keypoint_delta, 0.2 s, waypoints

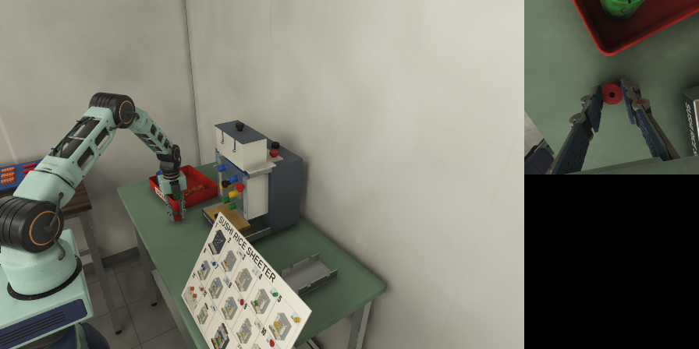R -349 811 1152, 0 100 1, 88 0 47, 29. Base. Camera 841, 0 48 88, 100 0 0

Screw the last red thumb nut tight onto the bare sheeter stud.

R498482501511500499498499498
